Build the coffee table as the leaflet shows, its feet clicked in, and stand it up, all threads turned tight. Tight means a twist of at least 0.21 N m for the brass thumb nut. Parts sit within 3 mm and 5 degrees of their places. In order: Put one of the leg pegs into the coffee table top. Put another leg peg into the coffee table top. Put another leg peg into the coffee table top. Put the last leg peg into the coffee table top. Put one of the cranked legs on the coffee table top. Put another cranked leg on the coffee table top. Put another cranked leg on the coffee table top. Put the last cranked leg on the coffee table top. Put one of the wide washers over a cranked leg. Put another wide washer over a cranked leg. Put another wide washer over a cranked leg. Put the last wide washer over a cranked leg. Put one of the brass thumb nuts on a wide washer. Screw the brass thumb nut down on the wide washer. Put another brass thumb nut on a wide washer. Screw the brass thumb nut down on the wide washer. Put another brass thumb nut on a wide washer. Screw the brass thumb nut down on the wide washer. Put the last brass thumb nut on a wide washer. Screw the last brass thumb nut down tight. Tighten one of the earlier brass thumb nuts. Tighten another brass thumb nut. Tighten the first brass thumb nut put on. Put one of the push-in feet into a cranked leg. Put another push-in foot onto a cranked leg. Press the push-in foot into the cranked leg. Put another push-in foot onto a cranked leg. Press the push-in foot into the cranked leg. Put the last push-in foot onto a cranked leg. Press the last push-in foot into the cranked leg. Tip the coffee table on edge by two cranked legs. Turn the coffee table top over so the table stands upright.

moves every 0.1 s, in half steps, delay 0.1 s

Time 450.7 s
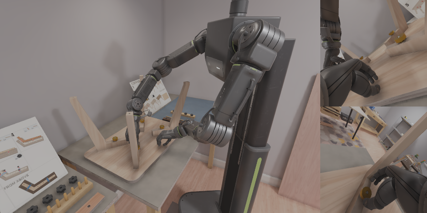C523 R468629431500600501500501400041t513512604i520566605m505566605r492534556l482533550e502547500 L503643451467594510591534477011t511472603i517448606m503448605r489448602l477446592e542578371

R493506505500444500500 L495522485t488524500
R494506499500468500500 Lt489523501
L497524485
Lt490523502
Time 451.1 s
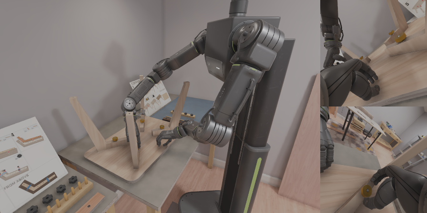C523 R468629431500600500530500405041t513513604i520566605m505566605r492534556l482533550e502550494 L502644451467594510591534477012t511472602i517448606m503448605r489448602l477446592e542578371

Lt490523503
Lt491523503
Lt492523503
Lt493524502
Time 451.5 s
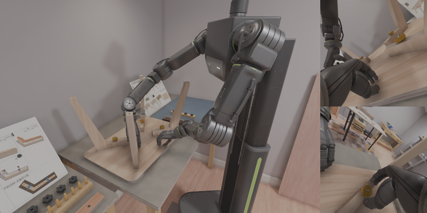C523 R469629432500600500530500405041t513513604i520566605m505566605r492534556l482533550e502550494 L503644451467594510591534477010t510471603i517448606m503448605r489448602l477446592e542578371

R490508498
R490510498 Lt494525502
hold
R493508496 L494524489t495525502
Lt496525502
hold
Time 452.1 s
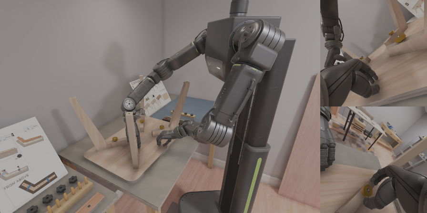C523 R468629431500600500530500405041t513513604i520566605m505566605r492534556l482533550e502550493 L502644451467594509591534477010t511471603i517448606m503448605r489448602l477446592e542578371

Lt497526502
R493510496
R495518497
R495528497 Lt498526503
R495534497
R493532496
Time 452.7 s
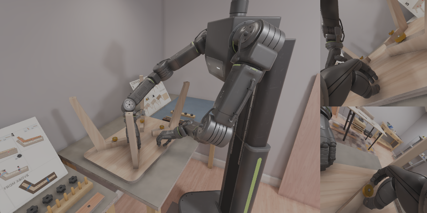C523 R468631431500600500530501405041t513513604i520566605m505566605r492534556l482533550e503551493 L502644451467594509591534477010t511471603i517448606m503448605r489448602l477446592e542578371

R493524496 L496524491t499526502
hold
Lt499527502
L495522493t499527502
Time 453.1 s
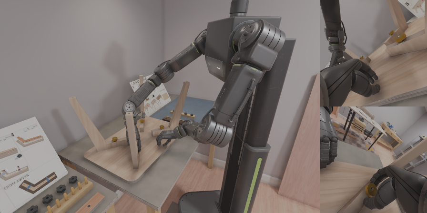C523 R469634431500600500530500405041t513513604i520566605m505566605r492534556l482533550e504553490 L502643450467594509591534477010t512471604i517448606m503448605r489448602l477446592e542578371

R492508498 Lt500527502
Ri500499500m500498500
Rt500504500i500495500m500495500
Rm500495500
Rt500504500i500495500m500495500 Lt500526502
Rt500504500i500496500m500495500
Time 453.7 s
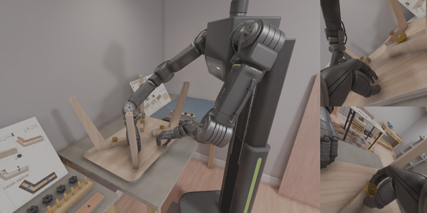C523 R469634431500600500530501405034t513515605i520562605m505562605r492534556l482533550e504553490 L502643450467594509591534477011t512472604i517448606m503448605r489448602l477446592e542578371

Rt500504500i500496500m500495500 Lt501526502
Rt500504500i500496500m500495500
Rt500505500i500496500m500499500 Lt501526501
Rt500499500i500495500
Rt501514497i499494499m500492497r500500499
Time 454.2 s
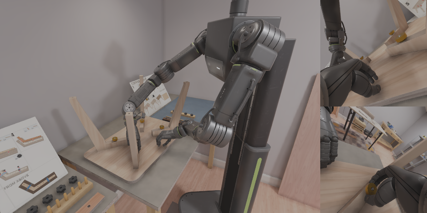C523 R469634431500600500530501405025t513519605i520557605m505557606r492534556l482533550e504553490 L502643450467594509591534477012t512472604i517448606m503448605r489448602l477446592e542578371

Rt503531488i498486495m499484493r500500497l500500498 L499522494t501525502
Rt504534485i498485494m499483492
Rt504534485i498483494m499482492 Lt501524503
Rt506536483i497481493m500480491r500500498l501500498
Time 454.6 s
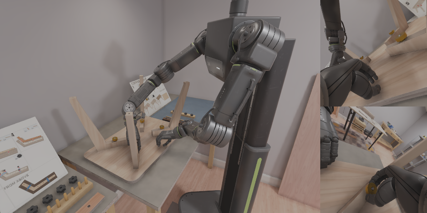C523 R469634431500600500530501405021t512522604i520556605m504555605r492534553l482533548e504553490 L502644450467594509591534477012t513473603i517448606m503448605r489448602l477446592e542578371

Rt507539479i496478491m500478489r500500498
Rt507542476i496477490m499477488r500500498l500500498 Lt501524503
Rt507543475r500500498l500500498
Ri500476490r500500498 Lt501523503
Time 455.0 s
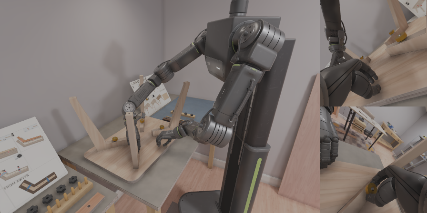C523 R469634431500600500531501405020t511522604i518556605m505555605r492534551l482533546e504553490 L502643450467594509591534477012t513472603i517448606m503448605r489448602l477446592e542578371

Rr500500498l500500498
hold
R490506498500502500500
R490506498500506500500r500501499l500501499
R490506498500512500500e496488538
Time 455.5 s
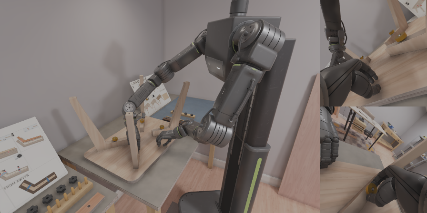C523 R469634431500600500531500405021t510522604i514556605m504555605r492534549l482533544e504553490 L502643450467594509591534477011t513472603i517448606m503448605r489448602l477446592e542578371

R490506498500516498500e497488542
R491506496500518498500e499490543
R491506496500520500500r499501499l500501499e500492547 L499522494
R490506498500518500500e500490547
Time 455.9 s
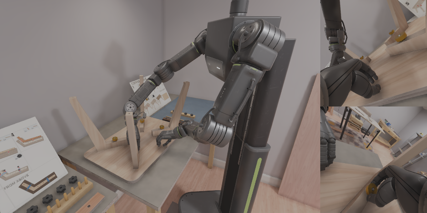C523 R469634431500600501524500403021t509522604i515556605m504555605r492534548l482534543e504552492 L502644450467594509591534477011t513472603i517448606m503448605r489448602l477446592e542578371

R490506498500518500500t512543475 Lt501523504
R490506498500518500500
R490506498500520500500
R490506498500520500500t514544474r500501500
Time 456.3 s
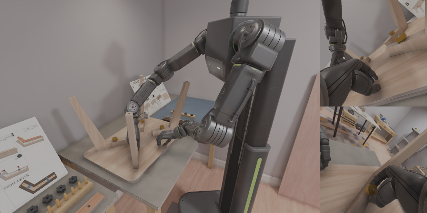C523 R469634431500600501515500401021t506522604i515555605m505555605r491535547l482535542e504552495 L502643450467594509591534477009t513470605i517448606m503448605r489448602l477446592e542578370

R490504498500520500500 Lt501526501
R490504498500518500500
R490506498500518500500t517544474 L495522493t501527500
R490504498500520500500 Lt501527501
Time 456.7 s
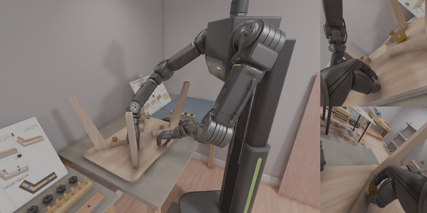C523 R469634431500600500503500400020t504522604i515554605m505555605r491536547l482535542e504551498 L502643450467594509591534477009t513470604i517448606m503448605r489448602l477446592e542578370

R490504498500520500500 Lt500527501
R490504498500520500500t519544473i501478490m499476487
R490504498500516500500 L499522494
R490504498500512500500t521544473i499480491
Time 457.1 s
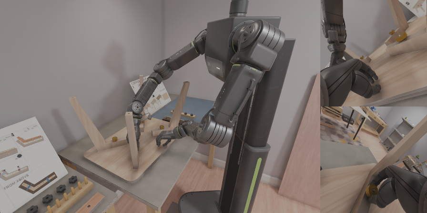C523 R469634431500600500495500400019t503522603i518553605m505555605r491536547l482535542e504551499 L502643450467594509591534477011t514472603i517448606m503448605r489448602l477446592e542578371

R495504497500510500500i496482492
R494504499500508500500
R492504498500508500500t521544472i498480491 Lt499525503
R495506497500508500500
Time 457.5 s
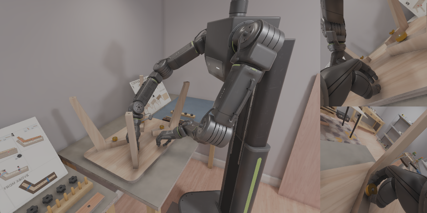C523 R469634431500600500489500401018t505523603i523552604m505555605r491536547l482535542e503550500 L502644450467594509591534477011t514472603i517448606m503448605r489448602l477446592e542578371

R499506496500510500500 L499522494
R501504494502514500500t517542473i488480491m500482490
R501506494502516498500e486470517
R501506494500516498500i488478489m500481489
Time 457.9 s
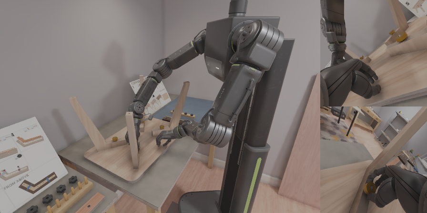C523 R468634432499600500483500401015t509524603i528552604m504551604r491536547l482535542e503549501 L502643450467594509591534477012t513473603i517448606m503448605r489448602l477446592e542578370

R499506494500516498500m498479488 L499522494t499524503
R497506495500518500500i488476488
R495508495502518500500m500481489 Lt499523502
R495506497500518498500
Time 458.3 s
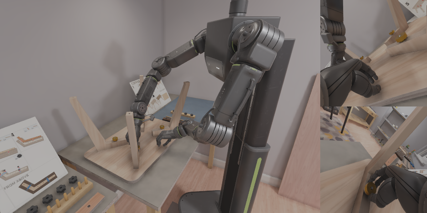C523 R468635431500600500474500403016t506524603i524554605m504552605r491536547l482535542e501546500 L502643450467594509591534477011t513472604i517448606m503448605r489448602l477446592e542578370

R495506497500516498500e496484518
R495506497500512498500i492474486m499479488
R493506496500510498500
R491508496500508498500
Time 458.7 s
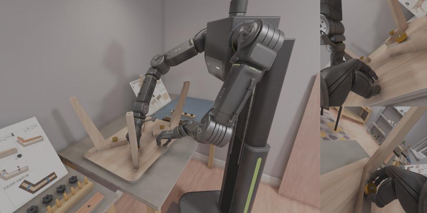C523 R469634431500600500466500406018t509524603i524554605m505554605r491536547l482535542e499543500 L502643450467594509591534477012t512473603i517448606m503448605r489448602l477446592e542578371

R489508496500508500500 Lt500522503
R488506497500508500500
R490508498500498498500
Re502494519
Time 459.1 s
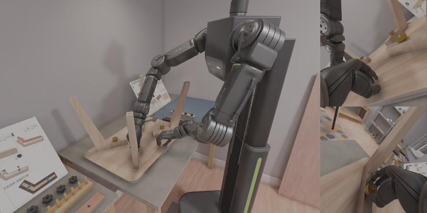C523 R469634431500600500463500407018t509524603i522554605m503554605r491536547l482535542e500544500 L502643450467594509591534477011t512472604i517448606m503448605r489448602l477446592e542578371

R490508498500498498500
hold
hold
Rt512528488i496484493m501486494 Lt501522502
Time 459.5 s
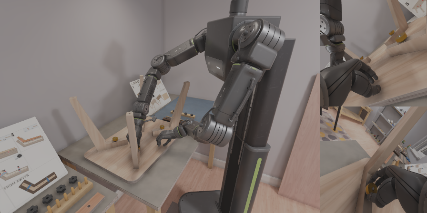C523 R469634431500600500466500406018t509524603i522554605m503554605r491536547l482535542e500544500 L502643450467594509591534477012t512472604i517448606m503448605r489448602l477446592e542578371

Rt502505499i499497499m500497499
Rt500499500i500501500m500501500
Rt500499500i499502500m500501500
Rt501499500i499502500m500502500 Lt501522502
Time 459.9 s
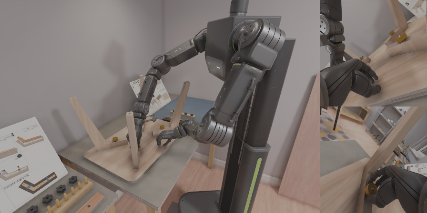C523 R469634431500600500465500406022t508521604i523555605m502556605r491536547l482535542e500544500 L502643450467594509591534477012t513472604i517448606m503448605r489448602l477446592e542578371

Rt502499500i500502500m500502500
Rt503493500i499507500m501508500r500499502l500499502
Rt504489500i499511500m502510500r500498503
Rt503492500i498508500m502507500r500497504l501498505
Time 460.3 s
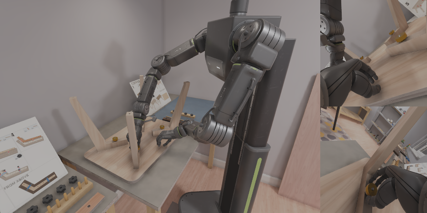C523 R469634431500600500465500406035t511515604i522563605m503563605r491535549l481534544e500544500 L502643450467594509591534477012t513472604i517448606m503448605r489448602l477446592e542578371

Rt502497500i499503500r500499505l501499503
R490500500t501501500m501500500
R492482500t500502501i499499500r500501503l500500501
R489462502m501500500r500500502l500500501
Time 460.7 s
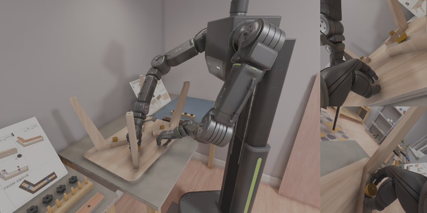C523 R469634431500600500465500406041t512512604i521566605m505566605r491534553l482533547e500544500 L502643450467594509591534477012t513472604i517448606m503448605r489448602l477446592e542578371

R483446504500502500500l500500501
R463446519500510500500r500500501l500500501
R426466541500524500500l500500501
R390486562500536498500l500500501e499474535
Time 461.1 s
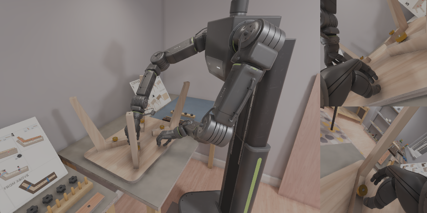C523 R466624433500600500461500408040t512513605i520566605m505566605r492534555l482533548e499539505 L502643450467594509591534477011t513472604i517448606m503448605r489448602l477446592e542578371

R371500577500542498500l500500501e499484522
R367508578500542500500e503496513
R376518573500540500500l501500501
R397528560500532502500 L497522493
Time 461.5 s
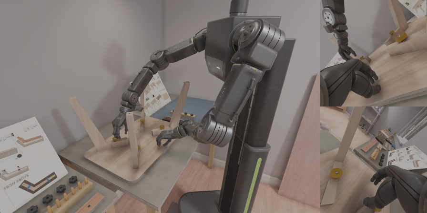C523 R444623447501600500438500421040t512513605i520566605m505566605r491534555l482533549e499539505 L502643450467594509591534477012t513472604i517448606m503448605r489448602l477446592e542578371

R433540537502520502500
R462544516502510502500
R481534504
hold
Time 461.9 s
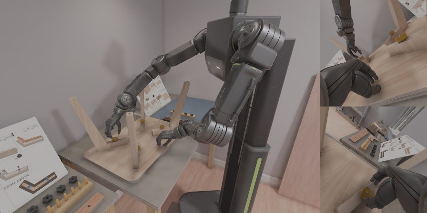C523 R437628452500600500432500427040t512513605i520566605m505566605r492534555l482533550e500544501 L502643450467594509591534477012t513472604i517448606m503448605r489448602l477446592e542578371

hold
R492510498
hold
hold
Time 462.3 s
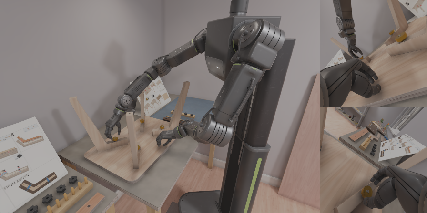C523 R436629452500600500431500427040t512513605i520566605m505566605r492534555l482533550e501545500 L502643450467594509591534477012t513472604i517448606m503448605r489448602l477446592e542578371

R490516498
R490526500
R490534500 Lt499522503
R490536500
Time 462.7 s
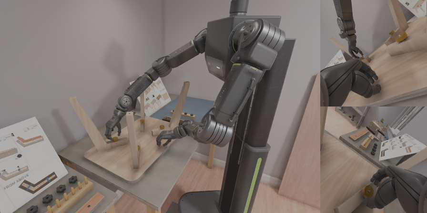C523 R436631452500600500431500427040t512513605i520566605m505566605r492534555l482533550e501547499 L502643450467594509591534477011t513472604i517448606m503448605r489448602l477446592e542578371

R490530498
Lt499522502
hold
hold
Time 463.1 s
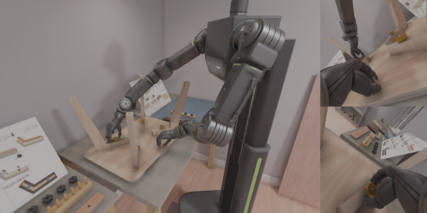C523 R436634452500600500431500427040t512513605i520566605m505566605r492534555l482533550e503550495 L502643450467594509591534477011t513472604i517448606m503448605r489448602l477446592e542578371

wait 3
R492508498
Lt498523502
hold
hold
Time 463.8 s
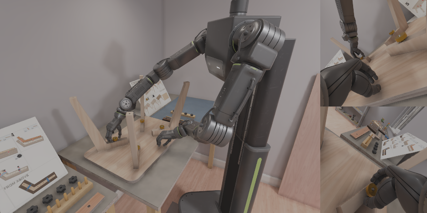C523 R437634452500600500431500427040t512513605i520566605m505566605r492534555l482533550e503550496 L502643450467594509591534477011t513472604i517448606m503448605r489448602l477446592e542578371

Rt500502500i500499500m500498500
Rt500506500i500495500m500495500
Rm500495500
Rt500505500i500496500m500495500
Rt500505500i500496500m500495500
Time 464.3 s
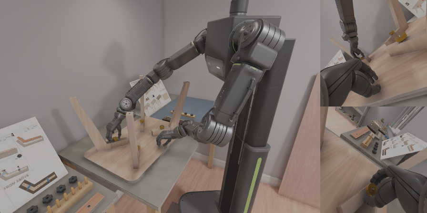C523 R437634452500600500431500427032t512517605i520562605m505562605r492534555l482533550e503550496 L502643450467594509591534477011t513472604i517448606m503448605r489448602l477446592e542578371

Rt500505500i500496500m500495500
Rt500505500i500496501m500500499
R490508500t500500499i500496500m500500499
Rt501507498i500498499m500496498 Lt498524502
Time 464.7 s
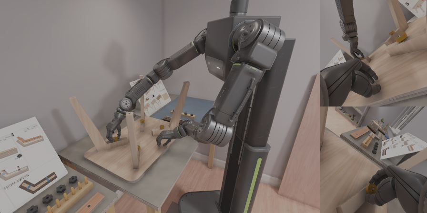C523 R437634452500600500431500427025t512521605i520558605m505559606r492534555l482533550e503550496 L502643450467594509591534477011t513472604i517448606m503448605r489448602l477446592e542578371

Rt503524492i499490497m499486496r500500498l500500499
Rt504535485i498484494m499481493l500500498
Rt504535483i498483494m499481492r500500497 Lt497524502
Rt505538480i497482493m499479491l501500498
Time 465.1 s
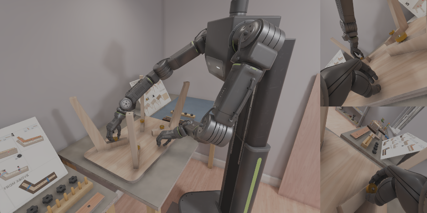C523 R437634452500600500432500427021t512523604i520556605m505558605r492534554l482533548e503550496 L502643450467594509591534477011t513472604i517448606m503448605r489448602l477446592e542578371

Rt506541476i497481492m499477489r500500498l501500498
Rt506542475i496479492m501477489r500500498
Rr500500498l500500498
Ri496479491r500500498l500500498
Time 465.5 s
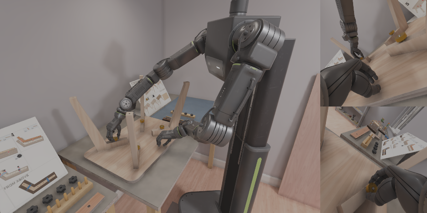C523 R437634453500600500431500427019t512525604i520556605m501556605r492534551l483533546e503550496 L502643450467594509591534477011t513472604i517448606m503448605r489448602l477446592e542578371

R488506497500504500500
R486506497500514500500r500500498l500501498
R486506497502526500500
R486508497502534500500m506479489r500501498 Lt498525501
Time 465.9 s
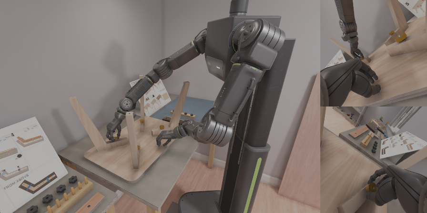C523 R437634453500600500427500432016t512525604i524553604m498554604r492534549l482534544e502548497 L502643451467594509591534477011t512472604i517448606m503448605r489448602l477446592e542578371

R488508497500538500500
R488508497498540498500
R489506496498540500500 L497522493
R490506498498538500500i492481491m503477488r500501499l500501499 L499522494t498524503
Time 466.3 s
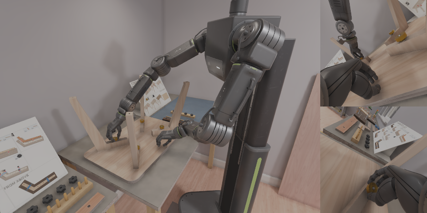C523 R437634452501600500413501450016t508526604i524551604m501557605r492534548l482534543e500545497 L502644450467594509591534477012t513472602i517448606m503448605r489448602l477446592e542578371

R490504498500534500500
R490506500500528500500
R489506502500524500500t514540475r499501500
R489504502500522500500 L497524493
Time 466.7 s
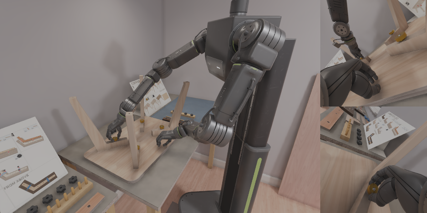C523 R437634452500600499406500466018t505525603i520553604m503559605r492535547l482535542e502549498 L502644450467594509591534477011t513471603i517448606m503448605r489448602l477446592e542578371

R489504502500524500500
R489504502500524498500
R489504502500524498500
R491504502500522498500t515541474
